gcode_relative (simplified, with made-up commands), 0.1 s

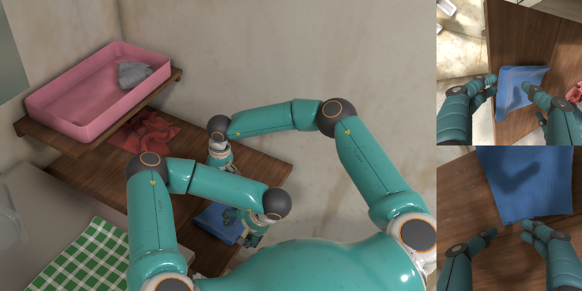R 543 -3 867, 2 0 -100, -45 89 -1, 38, tips 0 -28 145, 12 27 147, -12 27 146. L 377 -2 866, 39 24 -89, 66 60 45, 40, tips 0 29 146, 12 -28 146, -12 -28 146. Base. Camera -285 261 1848, 70 -22 -68, -29 -96 2

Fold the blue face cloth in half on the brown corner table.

T1 G91 G1 X-5.4 Y-4.2 Z1.9 A-0.4 B-2.0 C5.9 S41.6
T2 G91 G1 X0.0 Y0.0 Z0.0 A0.0 B0.0 C0.0 S40.5
